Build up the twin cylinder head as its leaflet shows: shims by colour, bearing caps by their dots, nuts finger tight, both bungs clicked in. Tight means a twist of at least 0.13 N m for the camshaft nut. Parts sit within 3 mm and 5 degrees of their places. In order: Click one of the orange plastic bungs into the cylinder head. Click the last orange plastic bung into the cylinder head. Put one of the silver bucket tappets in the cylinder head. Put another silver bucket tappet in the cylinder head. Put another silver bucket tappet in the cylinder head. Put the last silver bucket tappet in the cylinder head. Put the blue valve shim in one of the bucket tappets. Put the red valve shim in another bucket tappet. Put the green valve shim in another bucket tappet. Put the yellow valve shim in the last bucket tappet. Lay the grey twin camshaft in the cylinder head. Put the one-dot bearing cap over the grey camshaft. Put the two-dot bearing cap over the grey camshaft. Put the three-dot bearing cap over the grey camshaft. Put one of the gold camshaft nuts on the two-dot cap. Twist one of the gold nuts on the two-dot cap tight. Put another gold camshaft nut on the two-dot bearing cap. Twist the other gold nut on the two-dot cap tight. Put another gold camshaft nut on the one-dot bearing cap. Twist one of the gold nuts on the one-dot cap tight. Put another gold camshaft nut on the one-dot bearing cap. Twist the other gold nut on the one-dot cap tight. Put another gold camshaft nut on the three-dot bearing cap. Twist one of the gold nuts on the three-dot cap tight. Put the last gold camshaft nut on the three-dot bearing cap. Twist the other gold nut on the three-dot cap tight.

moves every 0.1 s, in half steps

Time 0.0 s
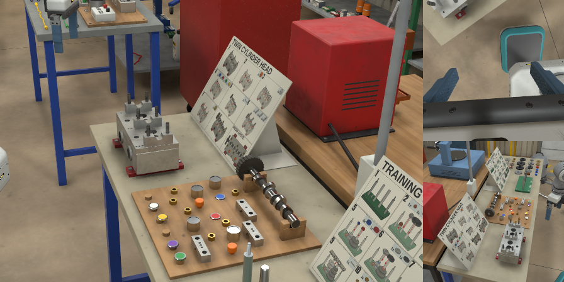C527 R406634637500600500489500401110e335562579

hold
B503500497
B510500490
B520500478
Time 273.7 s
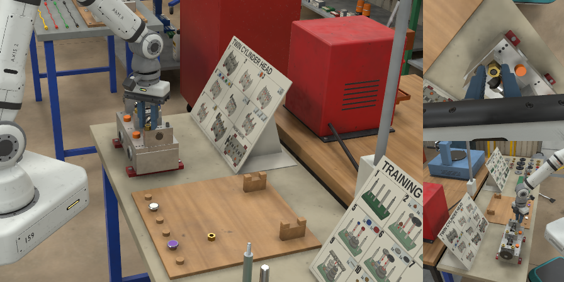C527 R459686623500600500403500523023e403567579

R500500500500376500500
R500500500500376500500
R500500500500376500500
R500500500500374500500
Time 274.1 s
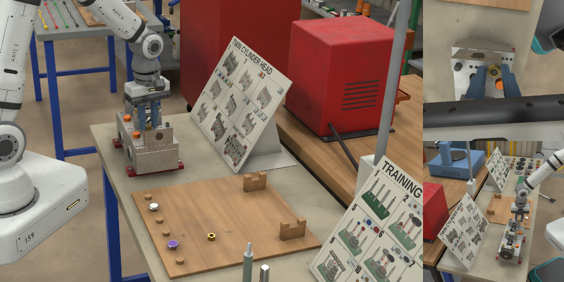C527 R459686623500600500421500439023e403567579

R500500500500374500500
R500500498500376500500
R500500498500376498500
R500500500500376498500
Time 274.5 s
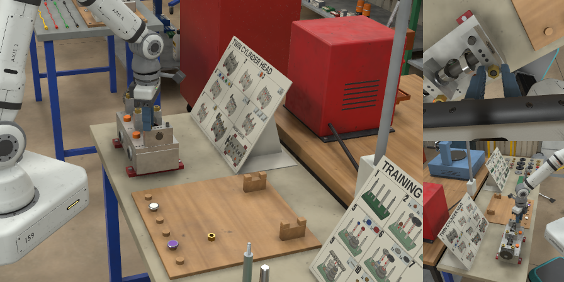C527 R459686623500600500499500400023e403567579

R498500500500376500500
R500500500500376500500
R500498500500402500477
R500498500500448500500
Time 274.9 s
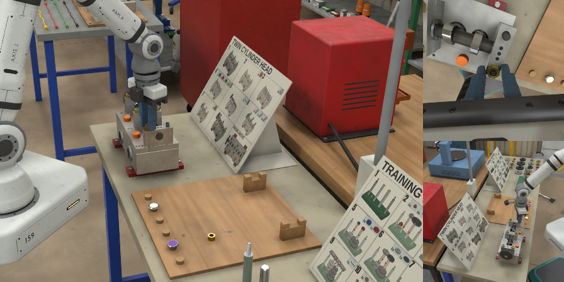C527 R459686623500600500573500432023e403567579

hold
hold
R500500500500526500500
R500500500500572500500
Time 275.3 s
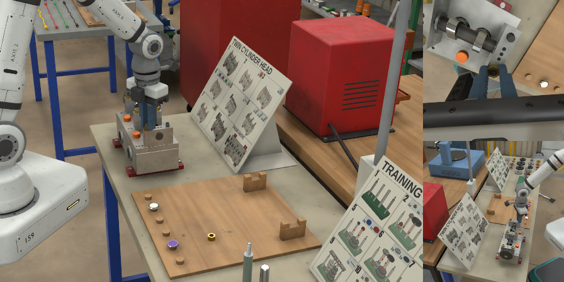C527 R459686623500600500574500432017e403567579

R500500500500606500500
R500500500500618500500
R500500500500620500500
R500500500500620502500
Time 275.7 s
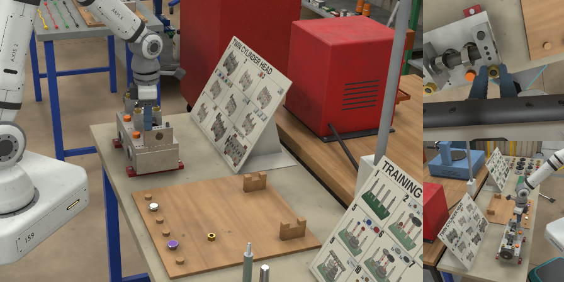C527 R459686623500600500502500400016e403567579

R500500500500620502500
R500500500500618502500
R500500500500618500500
R500500502500620500500
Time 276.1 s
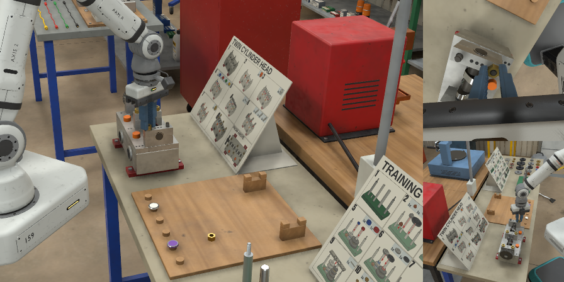C527 R459686623500600500426500433016e403567579

R500500502500620500500
R500500502500620500500
R500500502500614500500
R500500502500606500500
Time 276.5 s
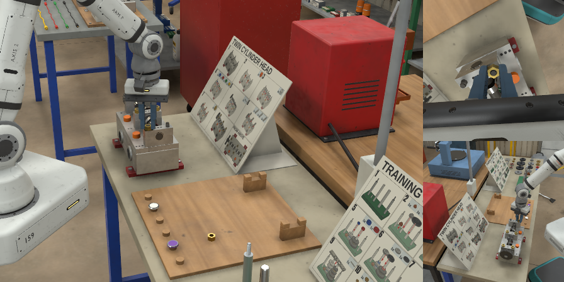C527 R459686623500600500401500511016e403567579

R500500502500578500500
R500500502502540500500
hold
hold
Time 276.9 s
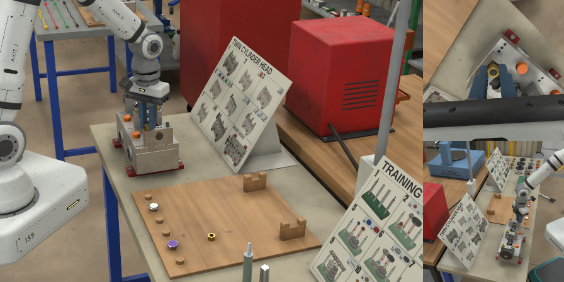C527 R459686623500600500410500544017e403567579

hold
hold
R500500500500502500510
hold
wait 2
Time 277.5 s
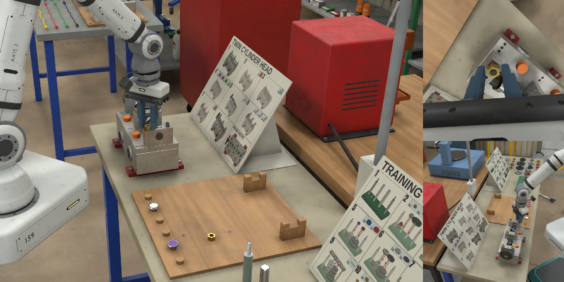C527 R459686623500600500411500545027e403567579

hold
hold
hold
R500500500
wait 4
R500502500
hold
hold
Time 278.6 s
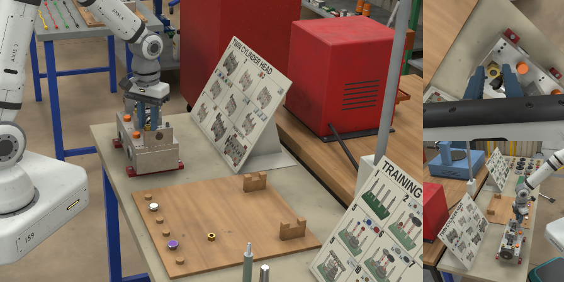C527 R459686623500600500411500545027e404567579

hold
R503482492500498500500
R512466480500492500504
R528474450500478500500
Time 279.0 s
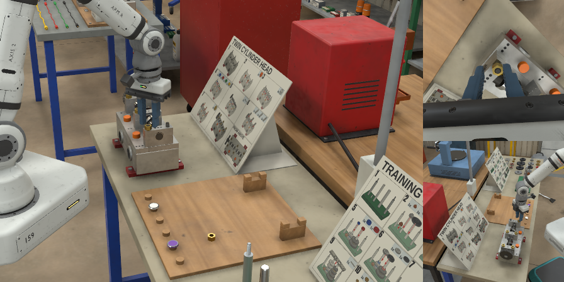C527 R461682620500600500409500541031e402567577

R543496422500466500500
R551512407500456500500
R553516405500452500500
R553520405498448498500
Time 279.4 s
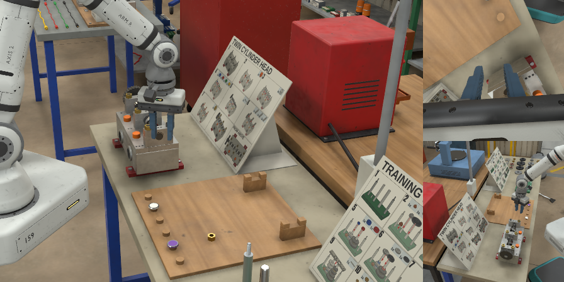C527 R471684601500600501401500511031e405567572

R553524405498444498500
R551528405498442498500
R553528407498442498500
R553532407498442500500
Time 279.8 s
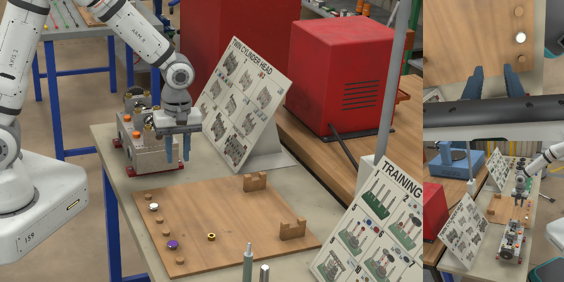C527 R482690582500600500405500470031e413569568

R551534407500440500500
R552536409500442498500
R550538410498444498500
R550540411498446498500
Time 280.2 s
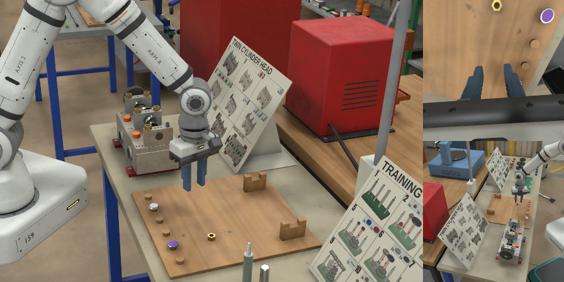C527 R492697563500600501425500434031e424573562

R550546411498448498500
R547554418498452498500
R540560429498458500500
R527558455500472500500
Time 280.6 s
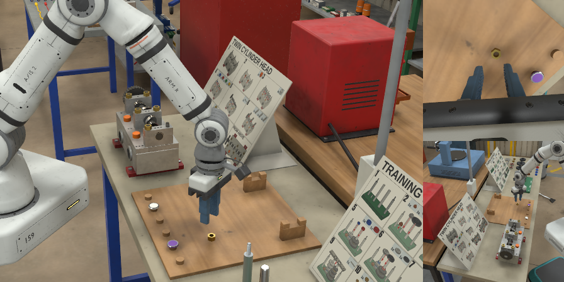C527 R501709547499600500450500414031e437581554

R512550478500486498500
R501530494498494498500
R500510500
R500500502500500500500
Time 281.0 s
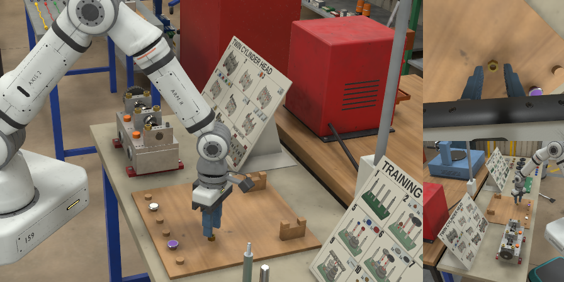C527 R502714546500600500453500411031e442585553

hold
hold
R500514500
R498528502500502500500
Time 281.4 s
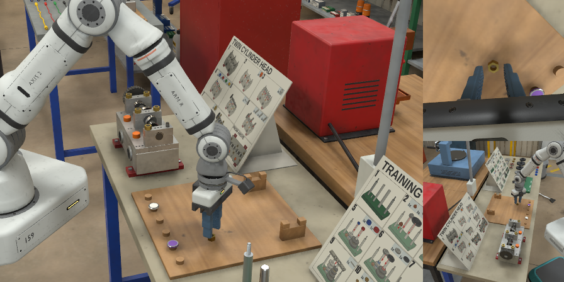C527 R501716546500600500453500412031e442585553

R498530502
R500520500
R500510500
hold
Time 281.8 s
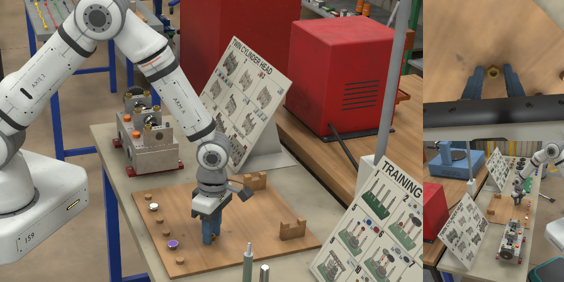C527 R501720546500600500452500412031e445587553

hold
R498498500500500500469
hold
R500500500
hold
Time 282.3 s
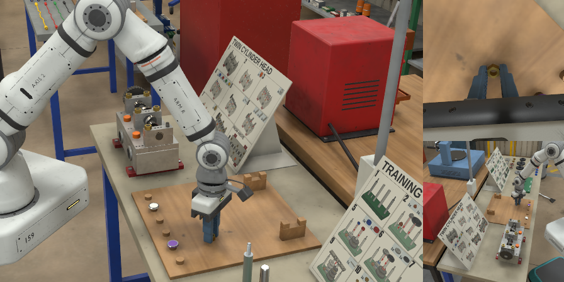C527 R501720546500600500452500412017e445587553

hold
hold
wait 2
R500478500
R498454502500496500500
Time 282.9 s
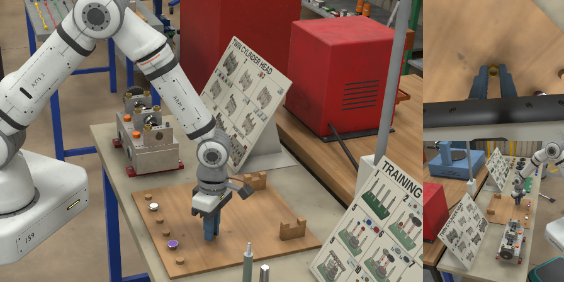C527 R501717546500600500453500412016e444587553

R492434519500472500500
R485432540500444500500
R481438557500420500500
R476446565500406500500
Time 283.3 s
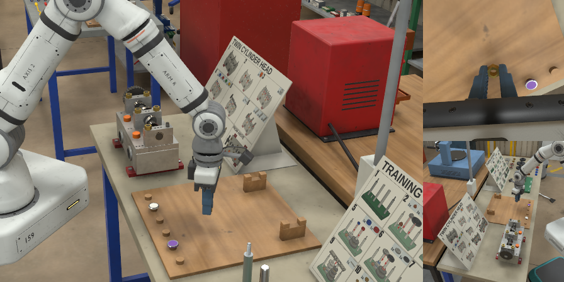C527 R498704555500600500495500400016e435579557

R474454568500402500500
R476458567500400500500
R476462567500400500500
R476466565500400500500
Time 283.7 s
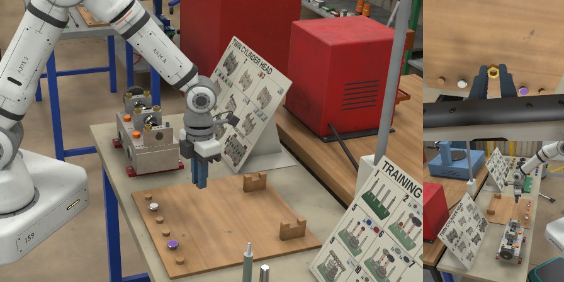C527 R493695569501600500562500422016e426574563

R477468563500402500500
R477470563500400500500
R477472563500400500500
R477474563500400500500
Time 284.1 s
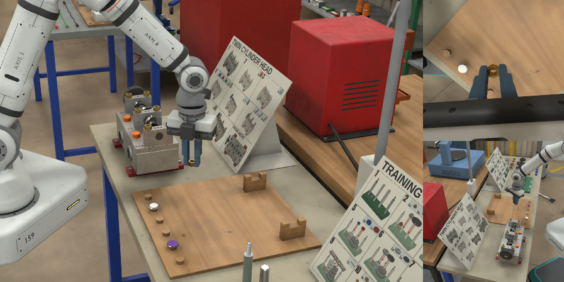C527 R488689582501600500598499482016e419571567

R477474561500400502500
R477474563500400500500
R477476563500402500500
R476478565500402500500
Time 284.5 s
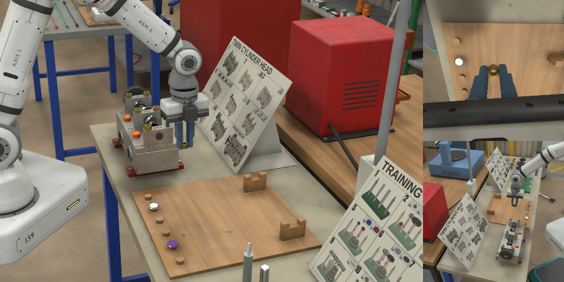C527 R484684595500600499586500551016e414569571

R476478567500400500500
R476478569502400500500
R474480572502400500500
R473482576500400502500
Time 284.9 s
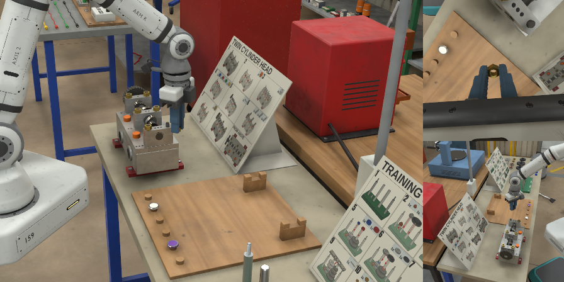C527 R478680610500600500530500595016e410569575

R471486580500402500500
R469492582500406500500
R474502570500424500500
R482508552502446500500
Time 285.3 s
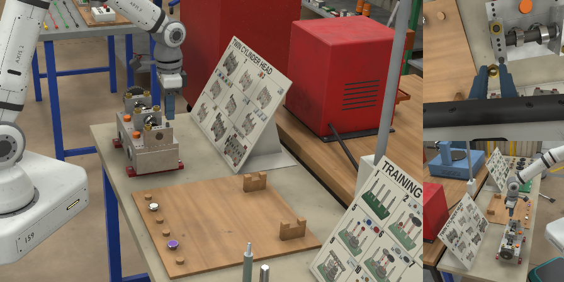C527 R473679626500600499470501595016e409569581

R491506527502470502500
hold
hold
R500500500
R500502500
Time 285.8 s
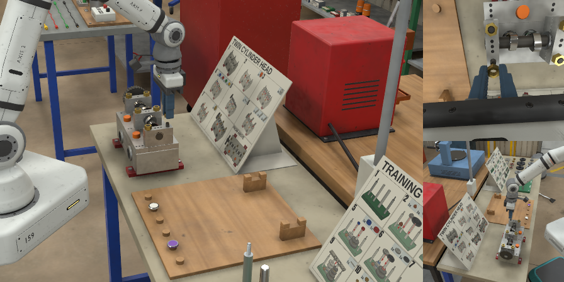C527 R472679628500600500462500592016e410570582

R500516498
R500528498500498498500
R500530498
R500522500
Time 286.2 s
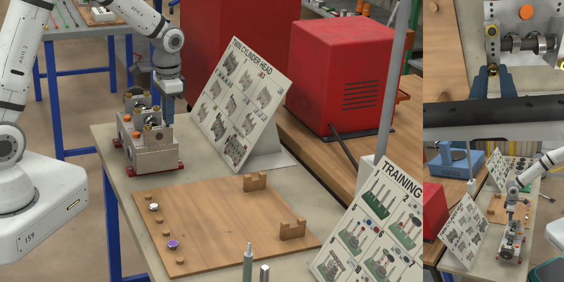C527 R472684628500600500461500592016e411571583

R500514500
hold
hold
R500502500500550500500
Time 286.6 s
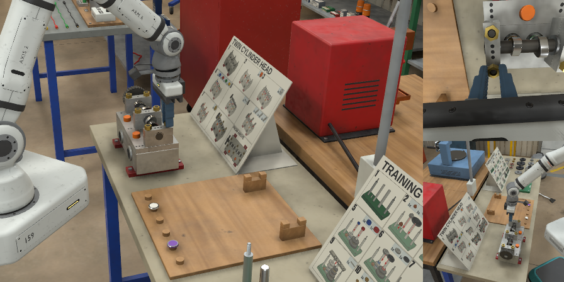C527 R472685628500600500461500592016e412571584

R500500500500600500500
R500500498500624500500
R500500498502624500500
R498500498502624502500
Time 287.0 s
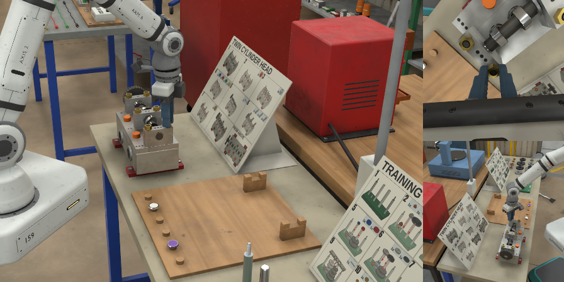C527 R472685627501600500538500593016e412571584

R498500500500624502500
R498500500500626502500
R498500500500626500500
R498500500500624500500
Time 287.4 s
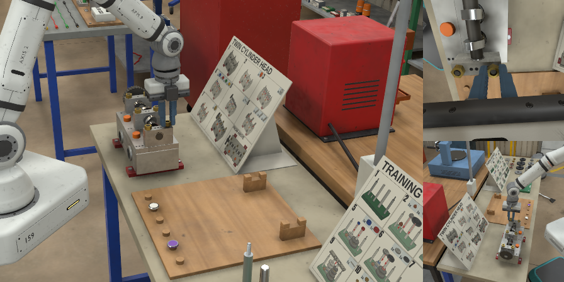C527 R472685627501600500596500528016e412571584

R498500500500624502500
R498500500502624502500
R498500500502626500500
R498500500500626502500
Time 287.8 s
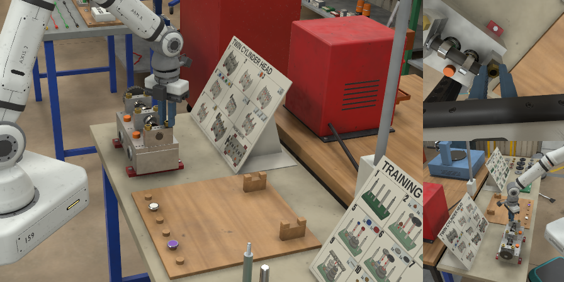C527 R472685627501600500582500443016e411571584

R498500500500624502500
R500500500500624502500
R500500500500624500500
R500500500500624500500
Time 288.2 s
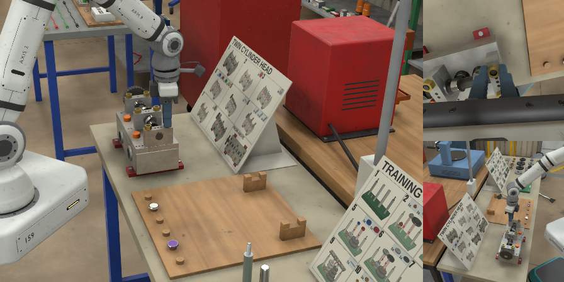C527 R471685628500600500506500400016e412571584

R500500500502624500500
R500500500502626500500
R500500500500626500500
R500500500500624502500
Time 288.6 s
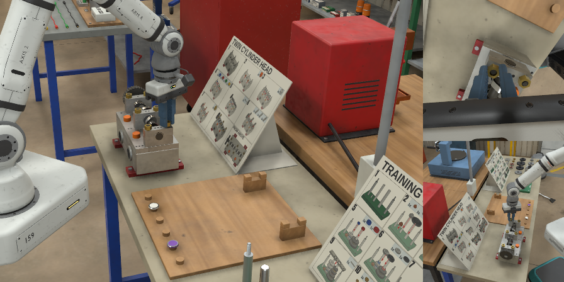C527 R472686628500600500426500433016e412571584

R500500500500624502500
R500500500500624500500
R500500500500626500500
R500500500500626500500
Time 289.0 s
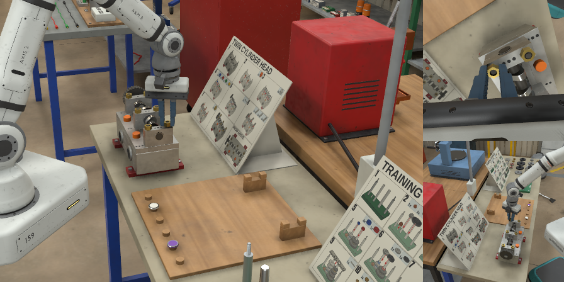C527 R472686628500600500401500516016e412571584

R500500500500616500510
R500500500500574500507
R500500500500530500500
hold
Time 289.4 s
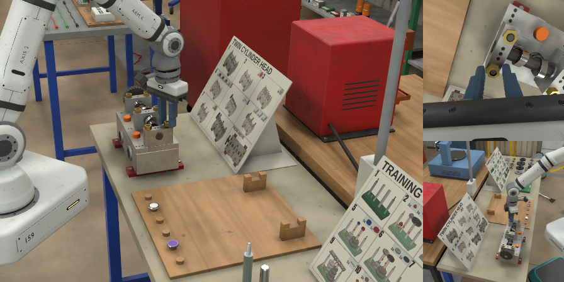C527 R472686628500600500425500566024e412571584

R500500500500492500500
R500500498500450500500
R498500498500406500500
R498498498500384500500
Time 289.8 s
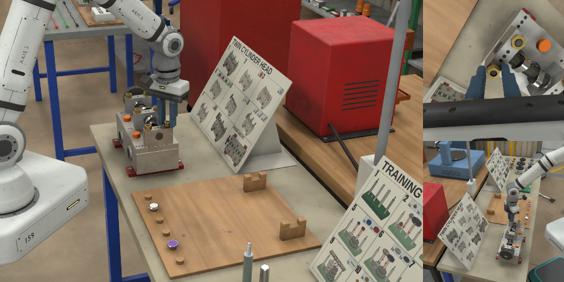C527 R472686628500600500407500538023e412571584

R500498500500380500500
R500498500500380500500
R500500500500378500500
R500500500500378500500
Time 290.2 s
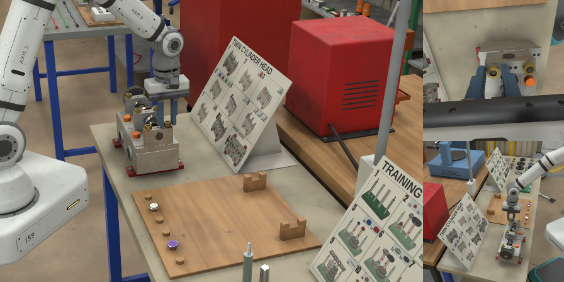C527 R472685628500600500411500454023e412571584

R500500500500378500500
R500500500500380500500
R500500500500380500500
R500498500500378500500
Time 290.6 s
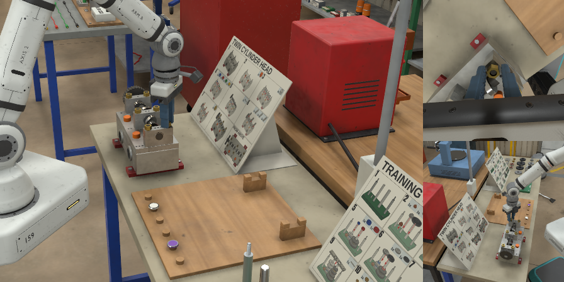C527 R472686628500600500478500402023e412571584

R500498500500378500500
R500500500500380498500
R500500500500380498500
R500500500500378500500
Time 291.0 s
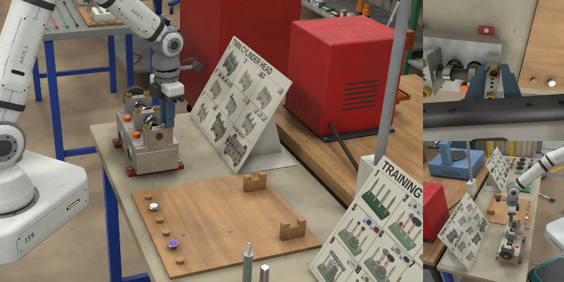C527 R472685628500600500561500421023e412571584

R500498500500378500500
R500500500500380500500
R500500500500380498500
R500500500500378498500
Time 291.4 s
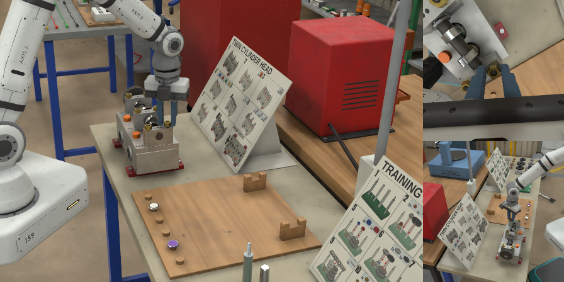C527 R472685628500600500600500495023e412571584

R500498500500378500500
R500498500498378500500
R500500500500380498500
R500500500500380498500
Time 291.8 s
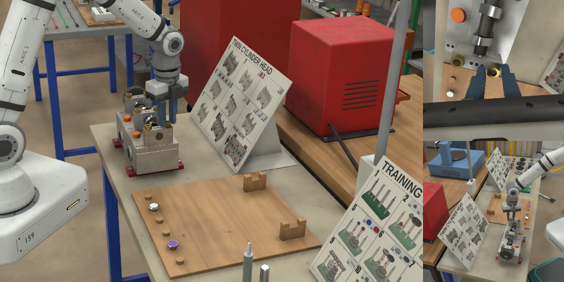C527 R472685628500600500568500574023e412571584

R500500498500388500477
R500500500500426500500
R500500500
hold
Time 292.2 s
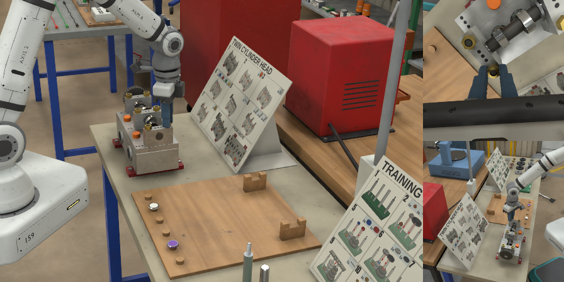C527 R472685628500600500520500598017e412571584

R500498500500500500500
hold
R500498500500508500500
R500498500500548500500
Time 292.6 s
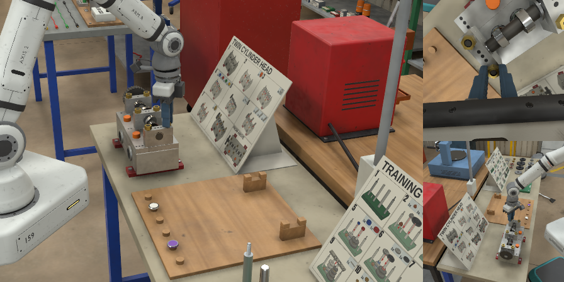C527 R472685628500600500525500597016e412571584

R500498500500592500500
R500498500500616500500
R500498500500622500500
R500498500500622500500
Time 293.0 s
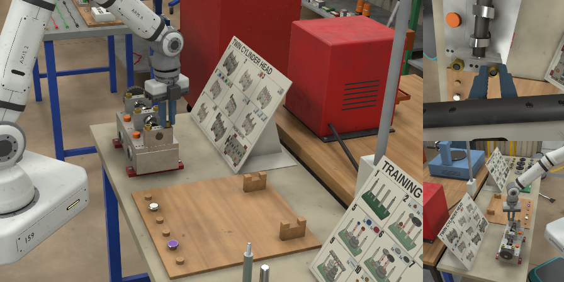C527 R472685628500600500588500547016e412571584

R500498500500622500500
R500498500500620500500
R500498500502620500500
R500498500502622500500
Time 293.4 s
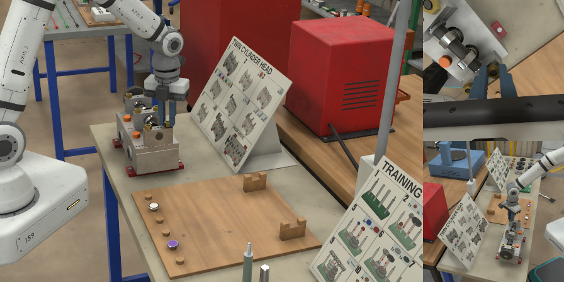C527 R472685628501600500593499464016e412571584

R500498500500622502500
R500498500500622502500
R500498500502622500500
R500498500502620500500
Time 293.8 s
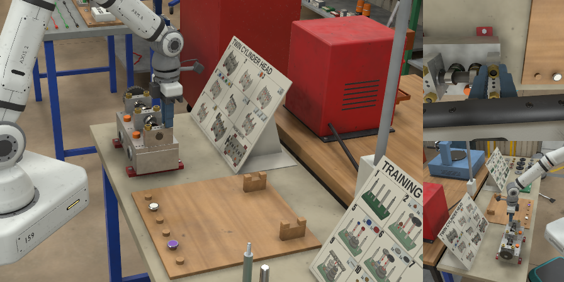C527 R472686628500600500531500405016e412571584

R500498500500620500500
R500498500500622500500
R500498500502622500500
R500498500502622500500
